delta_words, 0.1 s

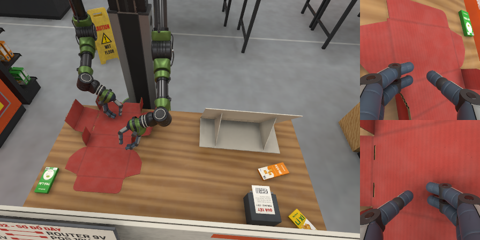R -338 926 738, 32 88 -34, -95 32 -6, 20, tips 0 -19 146, 12 18 147, -12 18 147. L -245 875 516, -55 73 -39, -83 -46 32, 20, tips 0 19 145, 12 -18 147, -12 -18 147. Base. Camera 955, 2 80 61, 100 -2 0

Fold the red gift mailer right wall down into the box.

R down 16 open 1t500500500i500500499m500500500 L right 1 down 20 away 9 tipaway 0 open 1t500500501i500500500m500500500 B500500500
